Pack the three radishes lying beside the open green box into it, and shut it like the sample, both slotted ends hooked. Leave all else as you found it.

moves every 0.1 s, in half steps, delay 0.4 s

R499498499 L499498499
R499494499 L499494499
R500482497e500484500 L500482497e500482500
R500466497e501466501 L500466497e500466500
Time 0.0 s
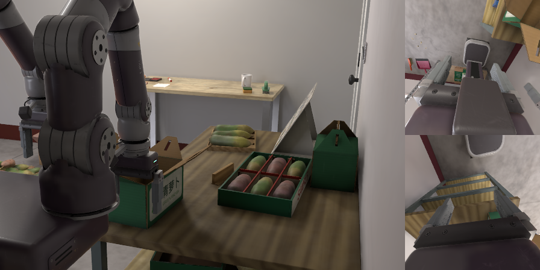C516 R465613494500600500405500530094e458493466 L401600539501600500596499471094e379490498

R499454499e500456497 L498454496e499456499
R499448499e498454493 L497448497e497454495
R500450497e498454496 L499450499e498456496
R500456497e500458500 L500456497e500458500
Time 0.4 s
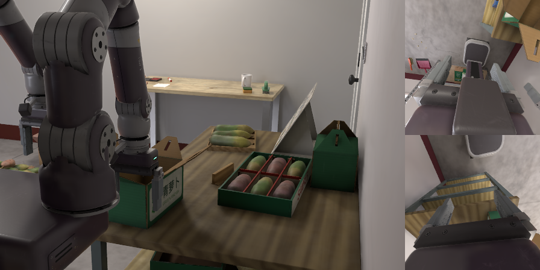C516 R465610494500600500405500530094e458491465 L401597539501600500596499471094e378489497

R499460499e500460503 L500460497e501460501
R499460499e499460501 L499460499e500460500
R499460499e500460500 L499460499e500460500
R500466497e502464507 L500466497e502462504
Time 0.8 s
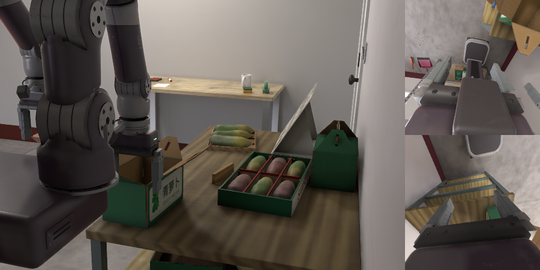C516 R465601494500600500405500530094e458481464 L401588539501600500596499471094e378479497

R498480496e503476511 L500480497e505474507
R499494499
hold
L499498499
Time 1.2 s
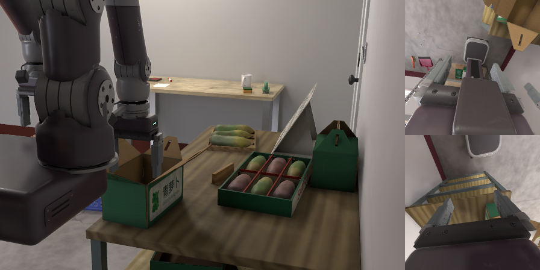C516 R465591494500600500405500530094e458472465 L401578539501600500596499471094e378470497

hold
hold
B500501499
B501505495
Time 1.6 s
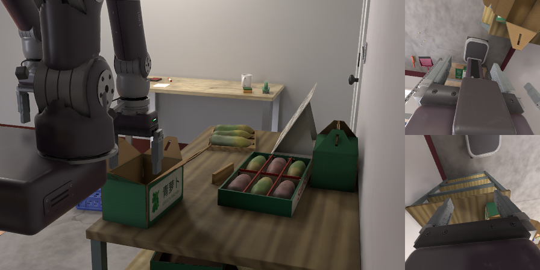C516 R465590494500600500405500530094e458470466 L401577539501600500596499471094e379467498

B503510489
B505515483
B506520478
B507525474
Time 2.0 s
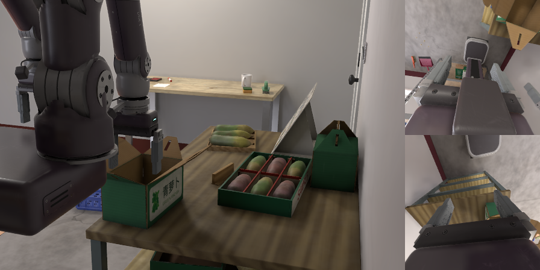C516 R465590494500600500405500530094e458469466 L401576538501600500596499471094e379467498

B508529469
B510533463
B511537459
B513541455
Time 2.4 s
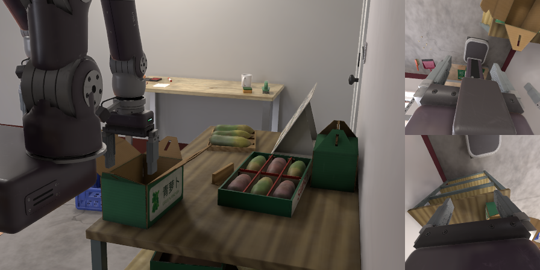C516 R462590494500600500406500535094e454469467 L401576543501600500594500465094e376467502

B514546450
B516549446
B517552442
B518555439
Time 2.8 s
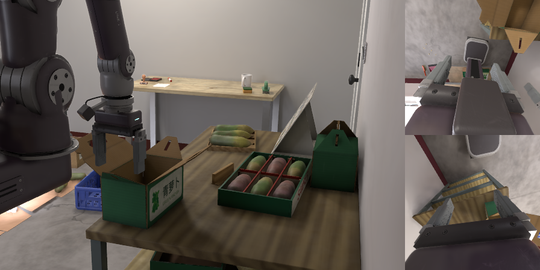C516 R456590496500600500411500546094e445469469 L400576551501600500589500454094e371467513

B519558436
B520560433
B521563430
B522565428
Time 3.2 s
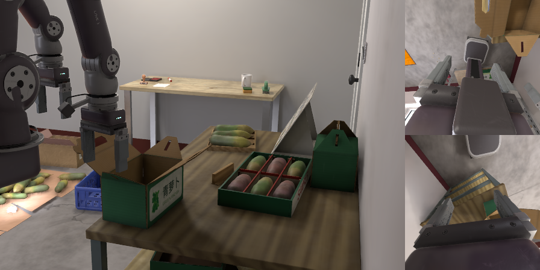C516 R448590499500600500419500559094e432469475 L401576561501600500581499442094e367467530

B522567426
B523568425
B523568424
B524569423
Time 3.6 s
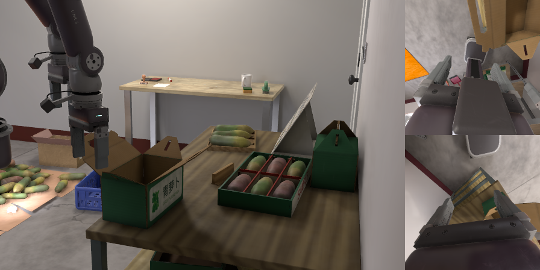C516 R437590505500600500433500574094e417469485 L405576576501600500568499426094e365467552

B524570422
B524570423
B524570423
B523568424
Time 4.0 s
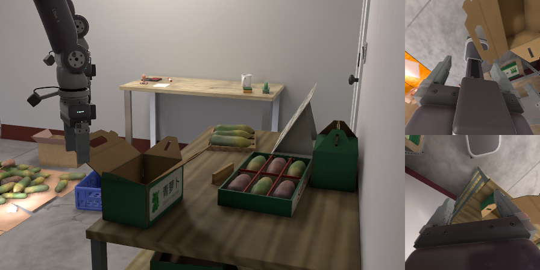C516 R427589515500600500451500587094e404469499 L412576591501600500549499413094e368467577

B523567426
B523566426
B522564428
B521563431
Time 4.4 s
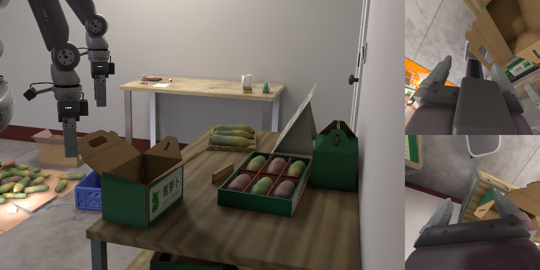C516 R420590528500600500476500597094e393469518 L425576606501600500524499403094e377467601

B519560434
B519557436
B518554440
B517552443
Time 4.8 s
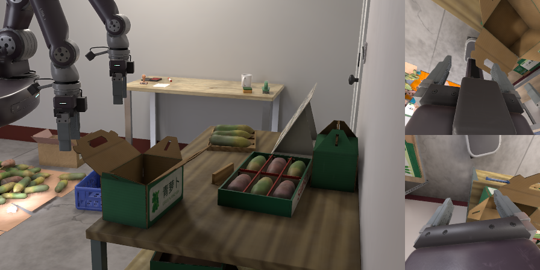C516 R416590539500600500496500600094e388469536 L437576614501600499504499400094e391467621

B515548448
B514544452
B512540455
B511536460
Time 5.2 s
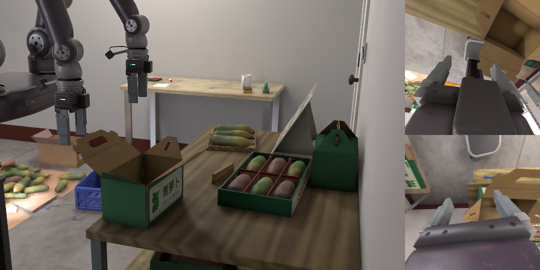C516 R415590552500600500518500598094e387469553 L452576620500600499482499402094e407467636

B509532465
B508528470
B507523474
B505518480
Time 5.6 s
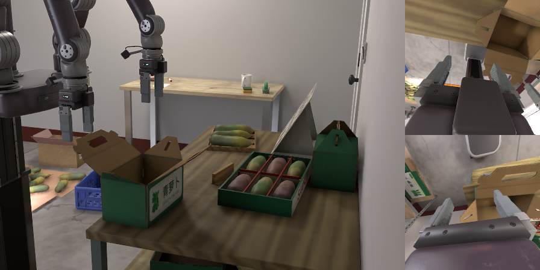C516 R416590560500600500532500595094e388469566 L462577623500600499468499405094e420467645

B504513485
B503509490
hold
hold
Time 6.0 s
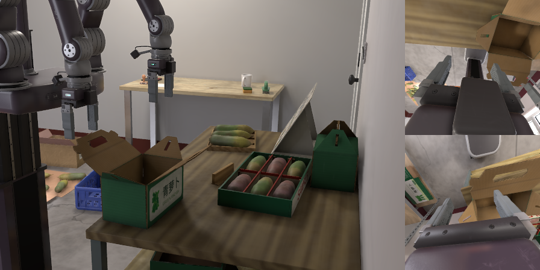C516 R417590565500600500540500592094e390469574 L468577623500600499461499408094e430467650

hold
hold
hold
hold
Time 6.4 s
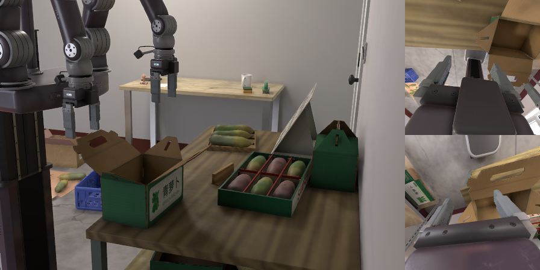C516 R418590566500600500543500590094e391469577 L471577623500600499458499409094e433467651

hold
hold
hold
hold
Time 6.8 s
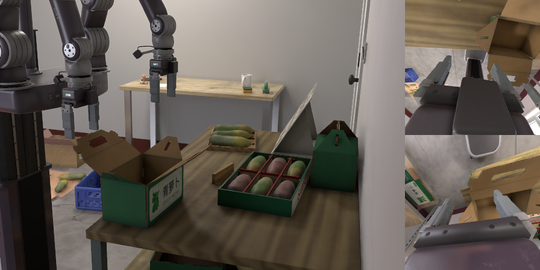C516 R417590566500600500543500590094e391469577 L470576623500600499458499409094e433467651

B500507496
B500521487
B501536478
B501546472
B501550470
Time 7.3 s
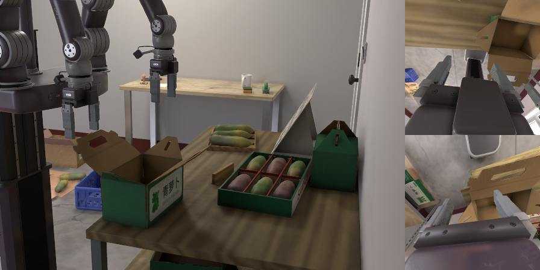C516 R417590566500600500543500590094e391469577 L470576623500600499458499409094e433467651

B501546472
B501535478
B501519487
hold
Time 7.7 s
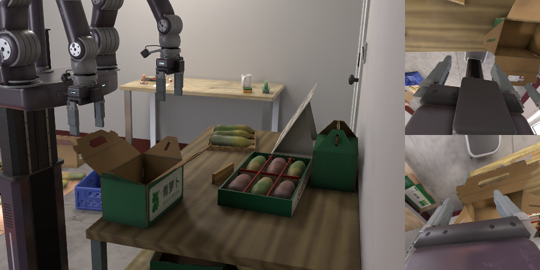C516 R419590577500600500549500587094e393469589 L477576631500600499451499413094e440467660

hold
hold
hold
hold
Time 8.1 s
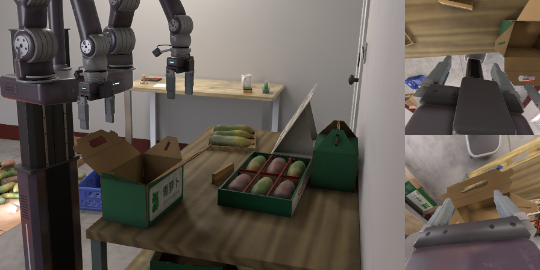C516 R423589588500600499554501584094e397469600 L483577638500600498447499415094e448467669

hold
hold
hold
hold
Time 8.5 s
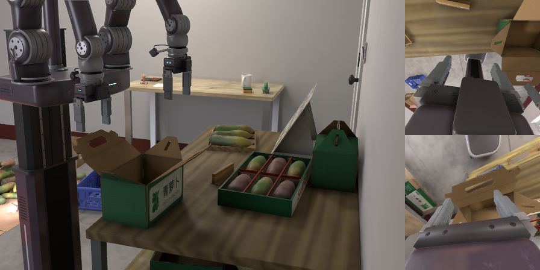C516 R421590585500600500554500584094e397469600 L481576635500600499447500415094e448467668

hold
R501498493500494500500 L504504514
R506498484500486497500 L513512530500498500497
R508500473500476497500 L522522547500496500500
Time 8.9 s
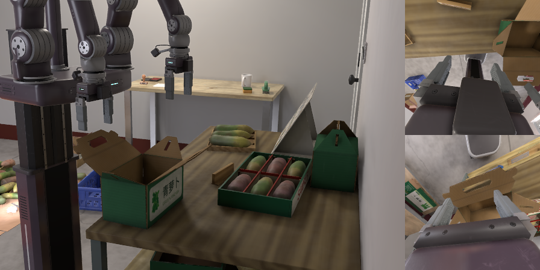C516 R422590586500600500554500584094e397469600 L482576636500600499447499415094e448467669

R511500461500468497500 L529528561500496500494
R512500457501466496500 L532532566500496500500
R512500460501464496500 L532532566
R512500460501464496500 L531530568501496499500
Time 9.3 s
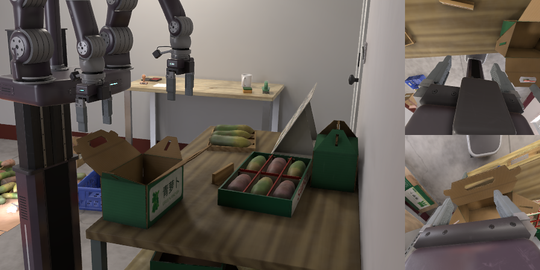C516 R423590583501600500547499588094e397470599 L484578640500600499447499415091e449467669

R509500460500466497500 L531530568501496499496
R509500460498466496500 L532532569501496499500
R512500463500464494500 L533532568501496499500
R511500464501464496500 L533532568501496499500
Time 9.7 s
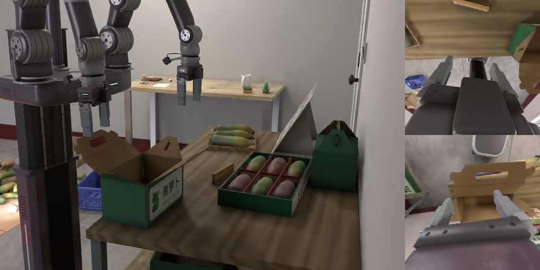C516 R426590573504600503522497597094e398472593 L491586654499600499450499414088e457470674

R509500463500464497500 L533532568501496499495
R509500463500466497500 L532532566501496499500
R509500463501466496500 L532532566501496499500
R511498461500464494500 L533530568501496499500
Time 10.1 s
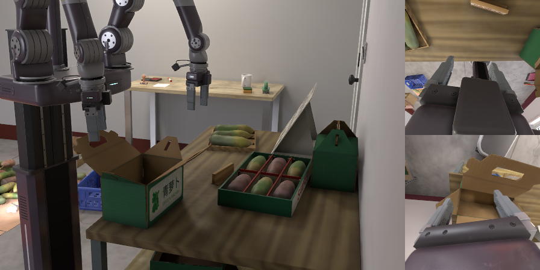C516 R428590566506600504499496600094e399474588 L498592667500600499452499412084e465474679

R509500463500464494500 L533530568501496499495
R509500463501466496500 L533532568501496499500
R509500463500466497500 L532532566501496499500
R509500463498466496500 L532532566503496500500
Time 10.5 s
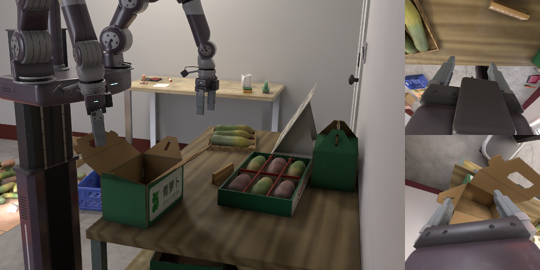C516 R431591556507599507468495595094e400477582 L506601683500600499455499411079e473480687

R511500461500466494500 L533530568503496500496
R509500460501464496500 L533530568501496499500
R509500460501464496500 L533530568501496499500
R509500460501466496500 L533532568501494499497
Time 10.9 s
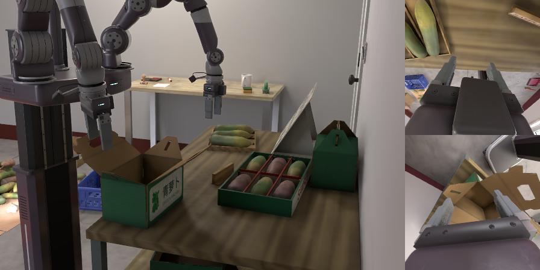C516 R434591548507599510447496584094e401481577 L513607696500600499458499409074e480488696

R510500458500466494500 L532532566501494499495
R510500458498466496500 L532530566501496499500
R509500460500468497500 L532528563501496499500
R507500468500474497500 L525522550
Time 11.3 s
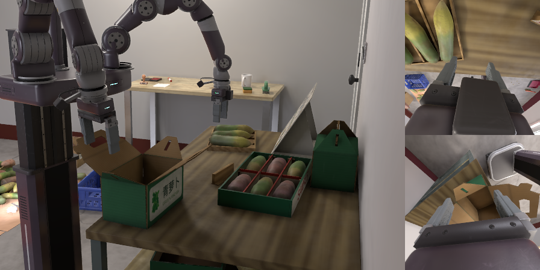C516 R436591540508599513425497566094e403485571 L521614710499600500461499408070e486496706

R504500477500484497500 L517514534
R499500489500492497500 L508506518
L500500506
hold
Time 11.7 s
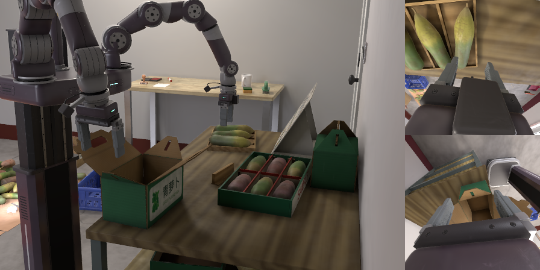C516 R439591529506599516410499543094e405491565 L529622726499600500464499407065e489507715

R497498500
hold
hold
R497498500
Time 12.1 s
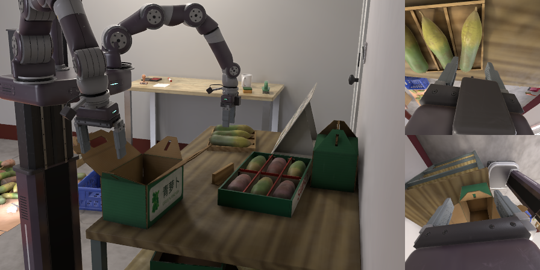C516 R440591527507598516407500537094e405493563 L531624729500600500464500407065e490511718

L496496499
hold
L497496500
hold
hold
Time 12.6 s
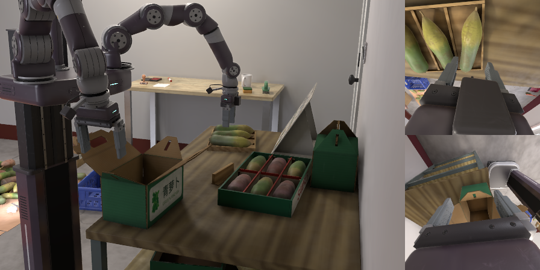C516 R440591527507598516407500537094e405493563 L531624729500600500464500407065e490511718

L500510503
L506524505
L509538508
L510552509
L507558507
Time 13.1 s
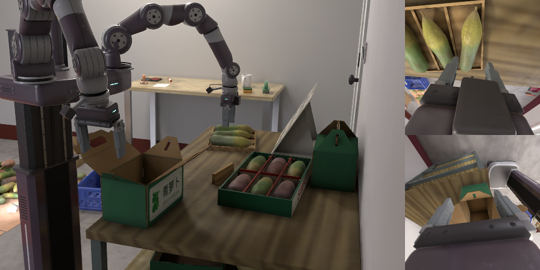C516 R440591527507598516407500537094e405493563 L530624729500600500464500407065e490510717

L503556503
L499544501
L497534500
L497522500
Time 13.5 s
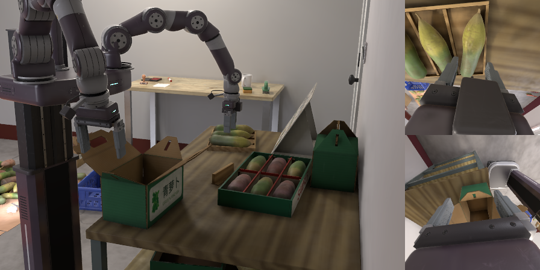C516 R440591527507598516407500537094e405493563 L533632731499600500464500407065e492519719

L497510500
L497504500
hold
hold
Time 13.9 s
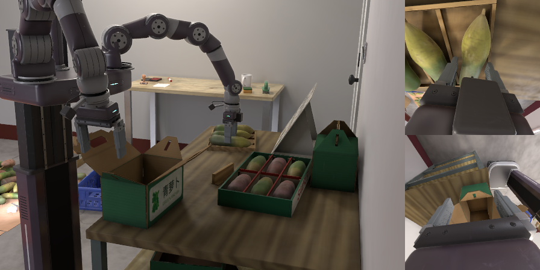C516 R440591527507598516407500537094e405493563 L533643731500600500464500407065e494529719

L499496499500500500494
hold
L497498500
L497498500500500500494
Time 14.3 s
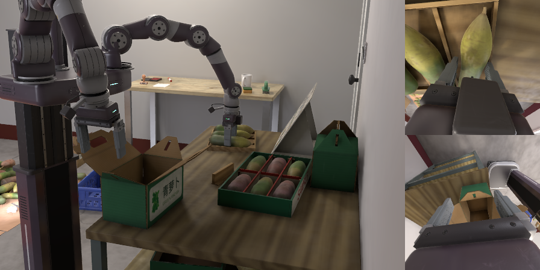C516 R440591527507598516407500537094e405493563 L533645731500600500464500407065e494531719

R497498500
L497498500501500499494
hold
L497498500499500499494
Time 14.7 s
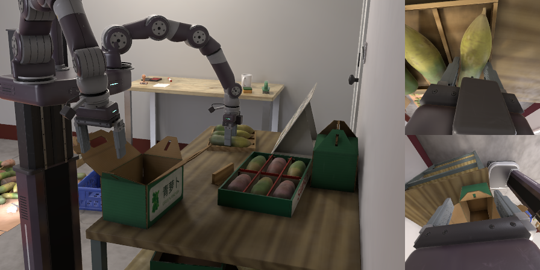C516 R440591527507598516407500537094e405493563 L533645731500600500464500407059e494531719

hold
L499498501500500500500
hold
hold
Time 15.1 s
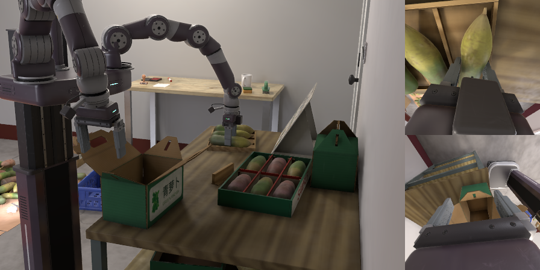C516 R440591527507598516407500537094e405493563 L533645731500600501464501407052e494531719

L499484499
L499468499500502500500
L496440496500504500500
L492414490500508500500
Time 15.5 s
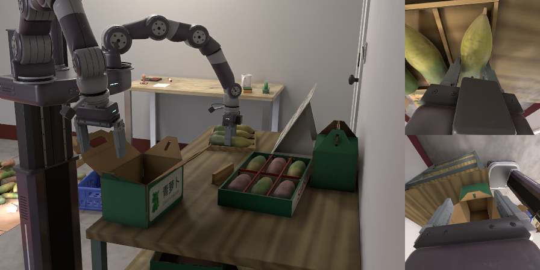C516 R440591527507598516407500537094e405493563 L533645731500600500464500407052e494531719

L483406471500514500500
L473414452499520501500
L465430431499524501500
L459444417499528501500
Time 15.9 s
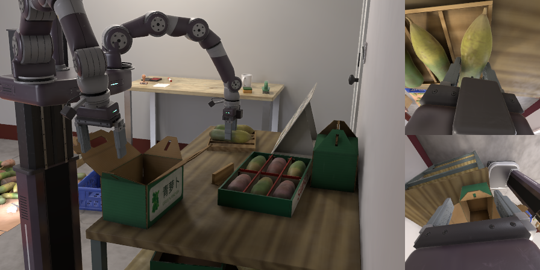C516 R440591527507598516407500537094e405493563 L533636731501600500462500407052e493524719

L456450412499530501500
L455452409499528501500
L454454408499528501500
L453456409499528501500
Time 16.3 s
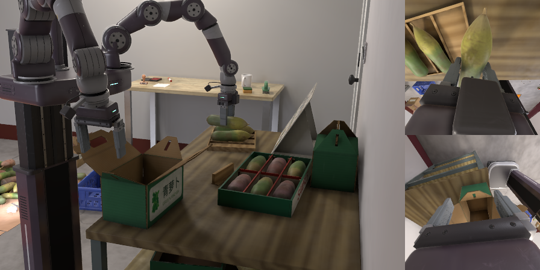C516 R440591527507598516407500537094e405493563 L529621721501600500451501413052e489505712

L451456408499530501500
L454458408499530501500
L452464406499528501500
L452468403499528501500
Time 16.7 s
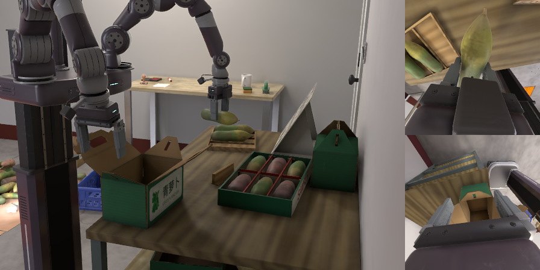C516 R440591527507598516407500537094e405493563 L518609699501600500431501427052e483493700

L452472403499528501500
L454478405499528501500
L452484403499528501500
L452488403499528501500
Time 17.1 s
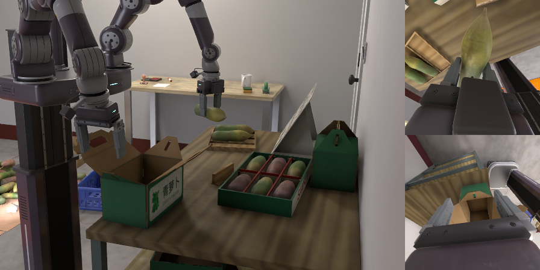C516 R440591527507598516407500537094e405493563 L508601679501600501417501444052e476483687

L451492402499528501500
L454494402497528500500
L454496402497528500500
L451496402499528501500
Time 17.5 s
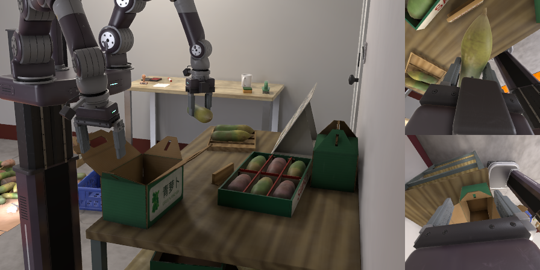C516 R440591527507598516407500537094e405493563 L498597657500600501407501463052e468479674

L452496403499528501500
L451496402499528501500
L452496403497528500500
L451496402497528500500
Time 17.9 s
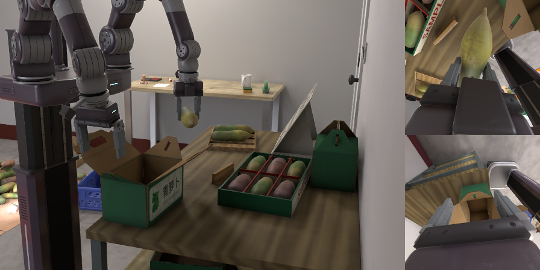C516 R440591527507598516407500537094e405493563 L488597636500600501401501483052e461480662

L452498403499528501500
L452500403499528501500
L454510405497526500500
L451522408497524500500
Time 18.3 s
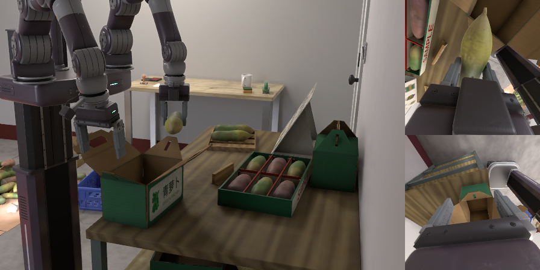C516 R440591527507598516407500537094e405493563 L478596614501600501400501504052e454482650

L450536415499522501500
L453544423499518501500
L463540440497514500500
L474528460497510500500
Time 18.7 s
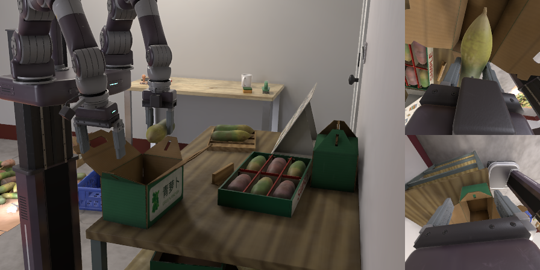C516 R440591527507598516407500537094e405493563 L468598593500600501403500524052e448489639

L486512482
L494502497499502499500
hold
hold
